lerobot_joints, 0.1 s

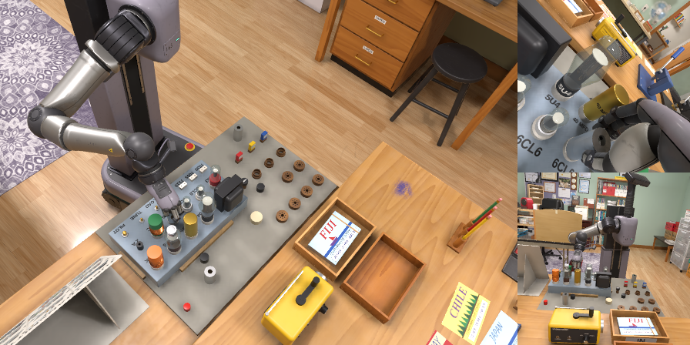R joints 144 122 45 121 -129 -75 32, 388 -427 116, 0 0 -100, 91 -42 0, 22, tips 13 22 104, 20 56 105, 5 56 105, -8 34 49. Torso joints 686. Base. Camera 733 -843 1089, -17 54 -82, 89 44 11
{"j1.pos": 143.6, "j2.pos": 121.5, "j3.pos": 45.0, "j4.pos": 121.5, "j5.pos": -129.1, "j6.pos": -74.6, "j7.pos": 32.2, "grip.pos": 27, "thumb_x.pos": 12.8, "thumb_y.pos": 21.6, "thumb_z.pos": 104.1, "index_x.pos": 20.0, "index_y.pos": 56.4, "index_z.pos": 105.3, "middle_x.pos": 5.3, "middle_y.pos": 56.2, "middle_z.pos": 105.2, "ring_x.pos": -8.3, "ring_y.pos": 33.9, "ring_z.pos": 49.1, "t1.pos": 685.8, "forward.pos": 0.0, "left.pos": 0.0, "turn_left.pos": 0.0}

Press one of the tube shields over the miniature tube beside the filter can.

{"j1.pos": 143.5, "j2.pos": 121.6, "j3.pos": 45.0, "j4.pos": 121.5, "j5.pos": -129.3, "j6.pos": -74.4, "j7.pos": 32.2, "grip.pos": 11, "thumb_x.pos": 12.8, "thumb_y.pos": 23.1, "thumb_z.pos": 103.6, "index_x.pos": 20.0, "index_y.pos": 55.9, "index_z.pos": 104.8, "middle_x.pos": 5.3, "middle_y.pos": 55.8, "middle_z.pos": 104.7, "ring_x.pos": -8.3, "ring_y.pos": 33.9, "ring_z.pos": 50.3, "t1.pos": 686.1, "forward.pos": 0.0, "left.pos": 0.0, "turn_left.pos": 0.0}
